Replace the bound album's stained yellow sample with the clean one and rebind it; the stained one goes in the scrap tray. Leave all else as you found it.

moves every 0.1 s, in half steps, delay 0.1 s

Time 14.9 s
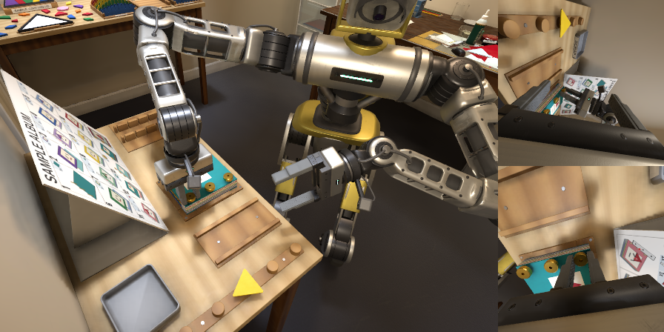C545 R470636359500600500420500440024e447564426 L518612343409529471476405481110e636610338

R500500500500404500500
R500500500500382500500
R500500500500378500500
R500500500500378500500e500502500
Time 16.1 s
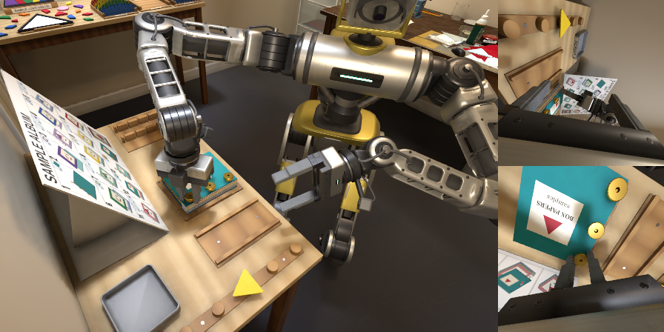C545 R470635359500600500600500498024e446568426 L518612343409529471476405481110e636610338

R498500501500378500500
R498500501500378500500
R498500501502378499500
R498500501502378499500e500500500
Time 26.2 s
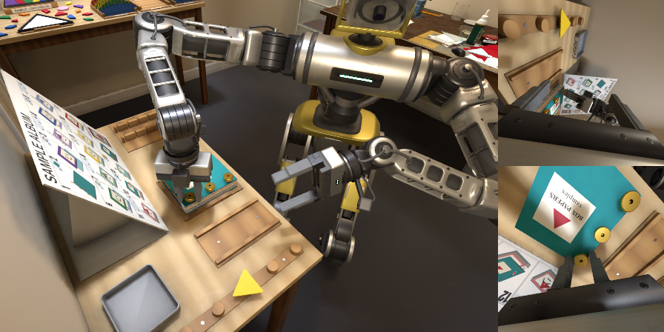C545 R470635359500600500596500473031e446567426 L518612343409529471476405481110e636610338

R500500500500622500500e501496497
R500498500501622502500
R500500500501622502500
R500502500500622500500e502494499
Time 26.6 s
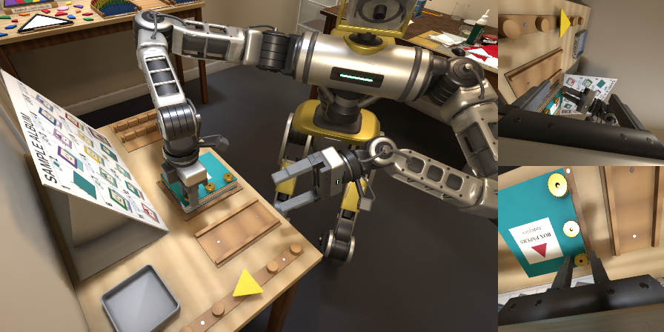C545 R470635359499600500539500408031e447566426 L518612343409529471476405481110e636610338

R500500500500622500500
R500498500500620500500
R500500500500620500500e501496497
R500500500500614500500
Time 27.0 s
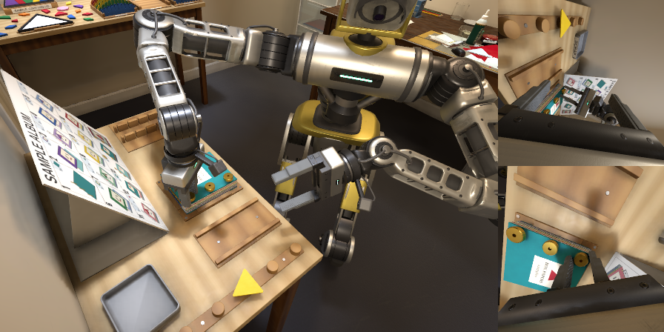C545 R470635359499600500453500412031e447565426 L518612343409529471476405481110e636610338

R500500500500574500500
hold
hold
hold
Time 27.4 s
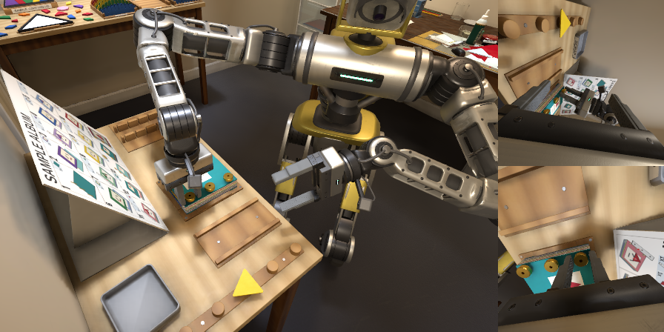C545 R470635359500600500420500440031e447565426 L518612343409529471476405481110e636610338

R500500500500500500469
hold
hold
hold
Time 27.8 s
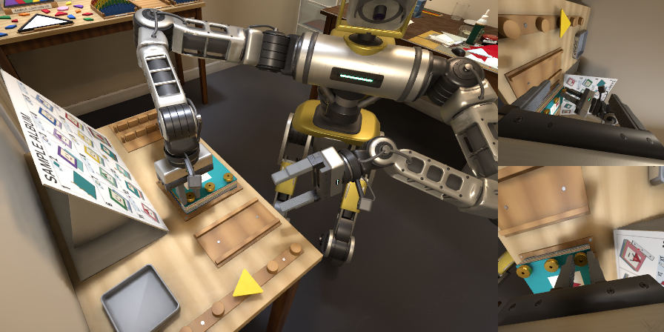C545 R470635359500600500420500440023e447565426 L518612343409529471476405481110e636610338

R500500500500474500500
R500500500500426500500e500500500
R500500500500390500500
R500500500500380500500
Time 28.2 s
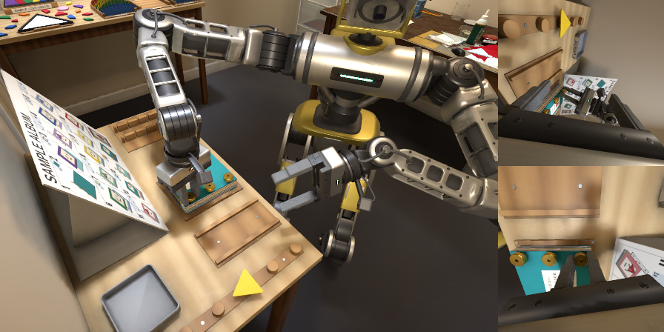C545 R470635359499600500455500410023e447565426 L518612343409529471476405481110e636610338

R500500500500378500500e500500500
R500500500500378500500
R500500500500378500500
R501500502500378500500
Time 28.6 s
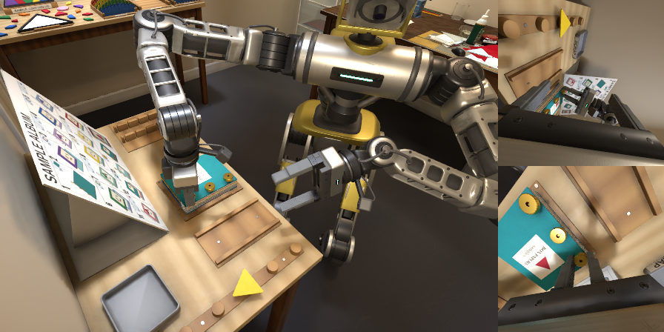C545 R470635359500600500542500409023e447566426 L518612343409529471476405481110e636610338

R501500502500378500500e500502500
R500500500500378500500
R500500500500378500500
R500500500500378500500
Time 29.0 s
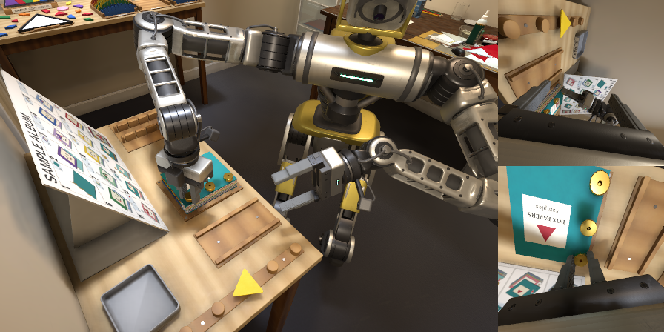C545 R470635359500600500597500476023e446567426 L518612343409529471476405481110e636610338

R500500500500376500500e500500500
R498500501500378500500
R498500501500378500500
R498500501500378500500
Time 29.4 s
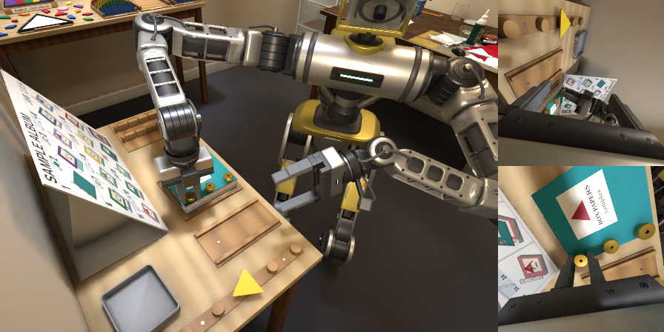C545 R470635359500600500579500561023e446568426 L518612343409529471476405481110e636610338

R498500501500378500500e500500500
R498500501500378500500
R498500501500378500500
R498500501500378500500
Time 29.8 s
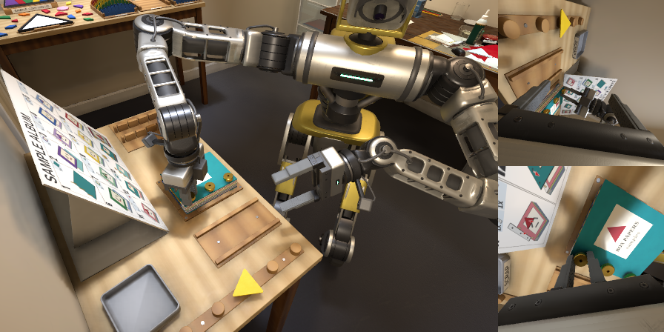C545 R470635359500600500502500600023e446569426 L518612343409529471476405481110e636610338

R498500501500378500500e501498497
R498500501500378500500
R498500501500378500500
R500500500500378500500 L500500500
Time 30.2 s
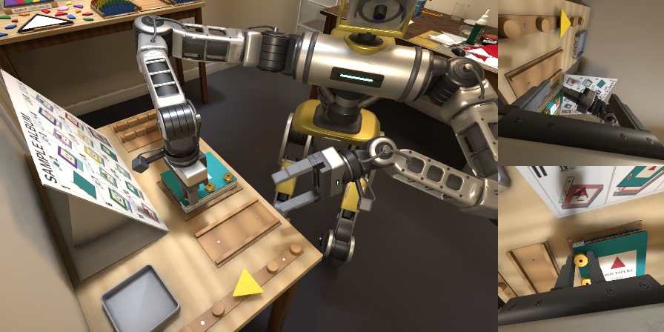C545 R470635359500600500423500564023e446569426 L518612343409529471476405481110e636610338

R500500500500378500500e500500500
R500500500500378500500
R500500500500404500510
R500500500500452500507
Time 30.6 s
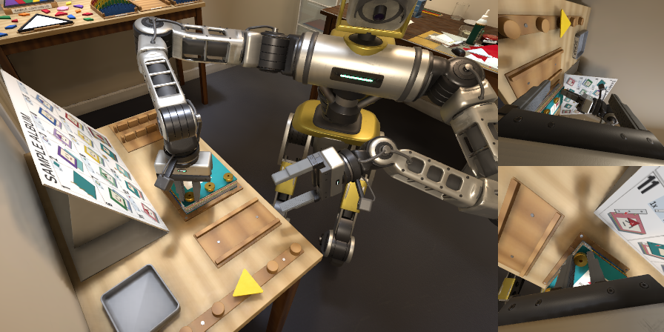C545 R470635359500600500402500482033e446570426 L518612343409529471476405481110e636610338

hold
hold
R500500500500528500500
R500500500500574500500e501492502
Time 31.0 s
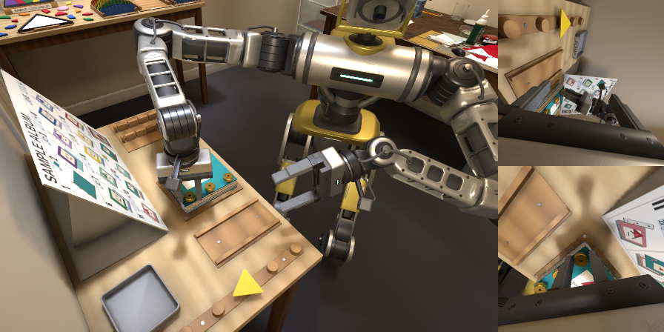C545 R470635359500600500401500488030e446570426 L518612343409529471476405481110e636610338

R500500500500608500500
R499498498498620501500
R500500500500622500500
R500500500500622500500e501492502
